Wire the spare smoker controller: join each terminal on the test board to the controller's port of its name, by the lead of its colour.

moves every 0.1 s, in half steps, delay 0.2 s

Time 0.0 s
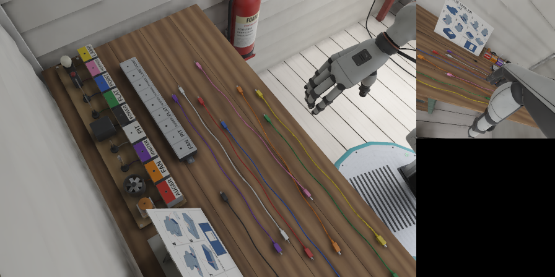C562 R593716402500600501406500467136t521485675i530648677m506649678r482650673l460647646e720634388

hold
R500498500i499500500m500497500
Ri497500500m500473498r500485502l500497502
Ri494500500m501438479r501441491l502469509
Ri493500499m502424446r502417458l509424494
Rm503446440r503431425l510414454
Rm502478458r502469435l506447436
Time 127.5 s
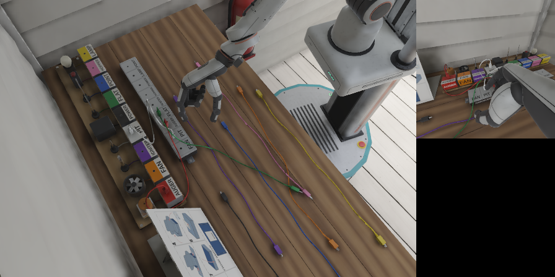C562 R494745400506581441400503494046t522520676i521613678m509562606r486557594l470555585e589620471

R589500447502464497500
R590498445502464497500
R593498444503464495500
R590498445503464495500
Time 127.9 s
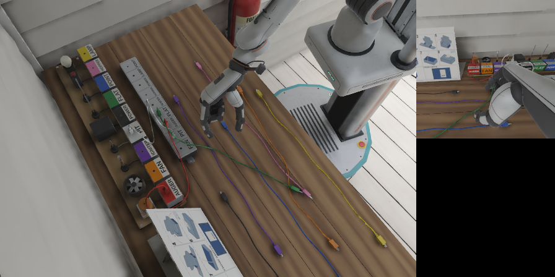C562 R512745389521582446404505471046t522520676i521613678m509562606r486557594l470555585e593619470

R590498445503464495500
R591498443503462495500
R590498445503464495500
R593498444502464497500
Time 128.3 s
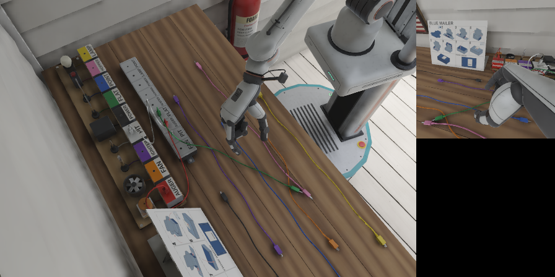C562 R533746377536583457416509447046t522520676i521613678m509562606r486557594l470555585e596619466

R591500443502464497500
R588508444503464495500
R586516447503466495500
R575526454502470497500
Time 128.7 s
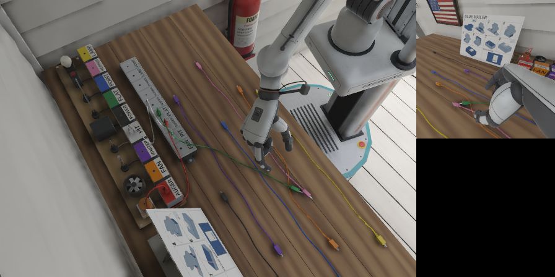C562 R556747364550583473436514425046t522520676i521613678m509562606r486557594l470555585e597620460

R562534463501474498500
R545538473499482497500
R529536483499490497500
R515524491498496499500
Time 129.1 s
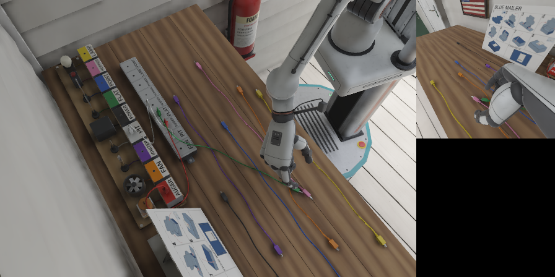C562 R570754356555582486452517414046t522520676i521613678m509562606r486557594l470555585e594625451

R508514498
R504506500
hold
R502498501500500500500
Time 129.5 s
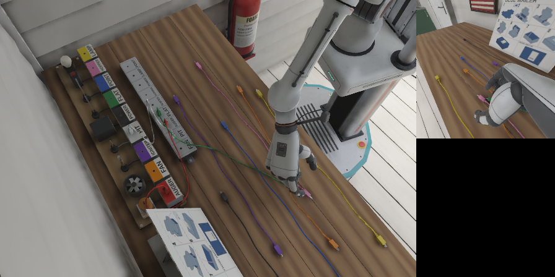C562 R572758354556582487454517413046t522520676i521613678m509562606r486557594l470555585e593627448

hold
hold
R502506501
R506518499
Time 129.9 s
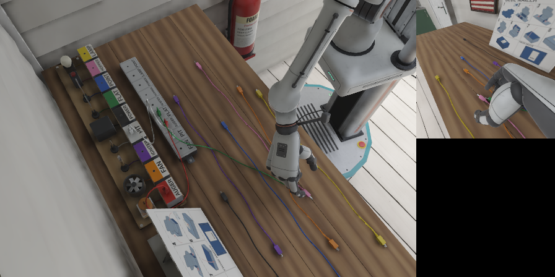C562 R572758354556582487454517413046t522520676i521613678m509562606r486557594l470555585e593627448

R509532496
R511538497
R515536507
R521528515499500502500
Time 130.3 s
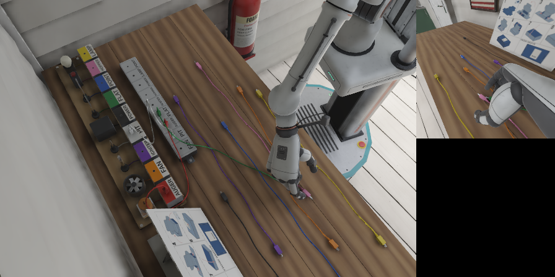C562 R573764353556582487454517413046t522520676i521613678m509562606r486557594l470555585e591630444

R526516526
R531504533
R534500537
R532494536
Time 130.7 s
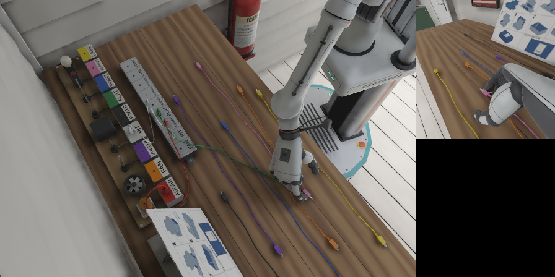C562 R579769357555582486454516413047t522520676i521614678m509562606r486557594l470555585e592629444

R515480526
R495466509
R488466500
R491476499
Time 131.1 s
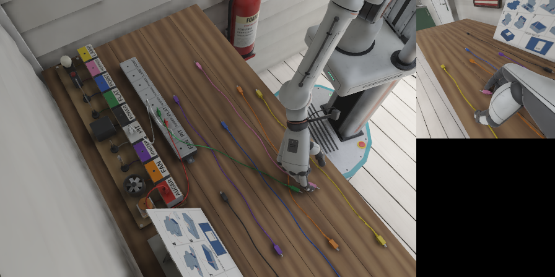C562 R582766362555582486454516413046t522520676i521613678m509562606r486557594l470555585e595625449

hold
R499494502
hold
hold
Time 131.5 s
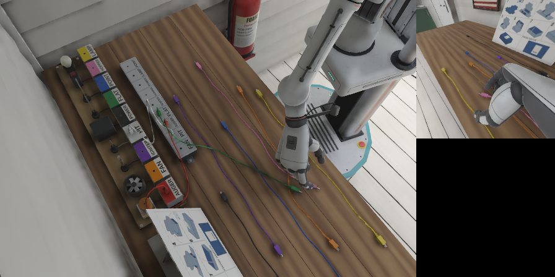C562 R581762362556582487454517413046t522520676i521613678m509562606r486557594l470555585e596624450

hold
hold
hold
R500498504
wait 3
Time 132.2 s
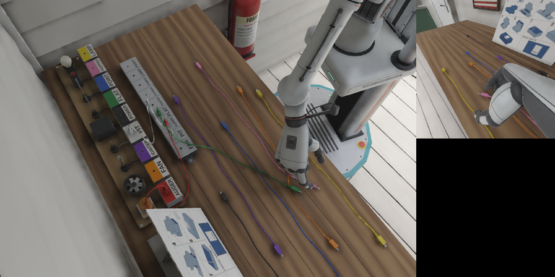C562 R580762362556582487454517413046t522520676i521613678m509562606r486557594l470555585e596624450

R496500500499500502500t500501498i500496493
R488502497496500502500t500506491i501491483
R480502495494502501500t501511481i502489480
R475502494493504503500t501507485i503490487
R469504493492504505500i502490495
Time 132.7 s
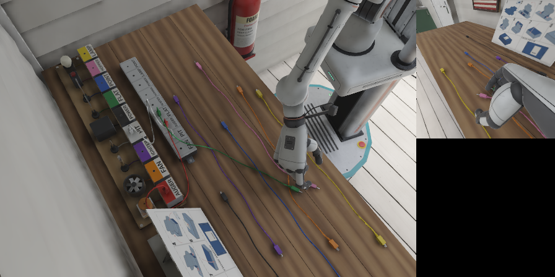C562 R578763361555582485454515413033t522528667i522603662m509562606r486557594l470555585e595625450

R466506493490504505500t501505495i501491499
R465506492490504505500t501511496
R467506492490502505500i500495500
R471504494492502505500t501507499i501496500
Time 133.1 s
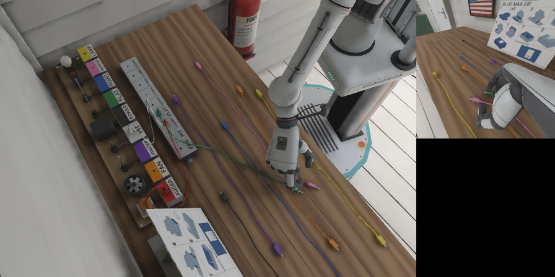C562 R569764358551583477451506413018t524538655i524591657m509562606r486557594l470555585e591628448

R473502495492504505500t501502500
R477502495493504503500
R482504496493502503500t500502500
R483502497t500504500
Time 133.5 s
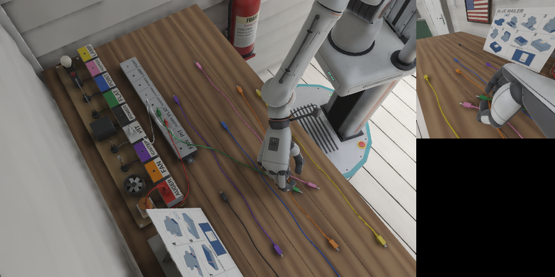C562 R564765357548583472449501414012t525542655i525588657m509562606r486557594l470555585e587630447

R485502498496502502500t500501499i500498499m500500499l500500499
R489500498t500504498i500494498m500500496r500501497l500501497
R494498501t500500499i500499499m499500500r499500500l500501500
R497498501t500501501i500502501r500500501l500500501
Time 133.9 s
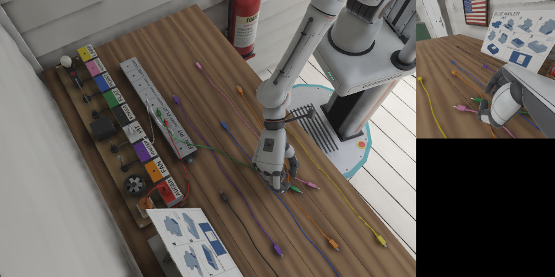C562 R560766355547583470449498414008t525544654i525586656m509562604r486557593l470555584e585632447

Rt500500501
Rm500500501
hold
R503498502
R511504497
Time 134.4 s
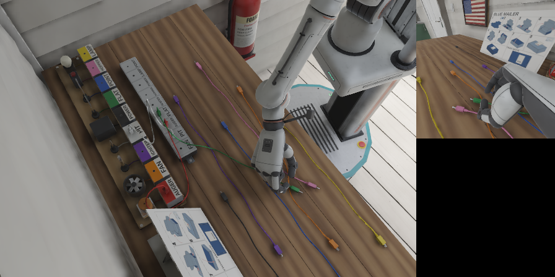C562 R560766355547583470449498414008t525545655i525588657m509562606r486557594l469555585e585632447

R521512489500498500500
R535524481
R540532477500496500500
R530534486
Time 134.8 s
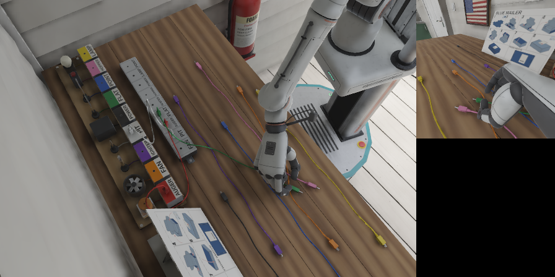C562 R564769352547583470449498414008t525546655i525588657m509562606r486557594l469555585e586634443

R512532496500498500500
R497520505
R488508512
R488504512i499500500
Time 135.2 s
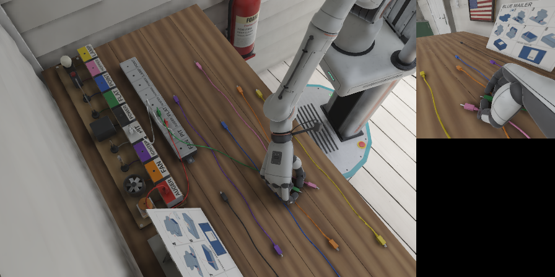C562 R567776350548583472452498413008t525546654i526588657m509562606r486557594l469555585e584638439

R492504509
Rt498499501
Rt497499501
R500504504
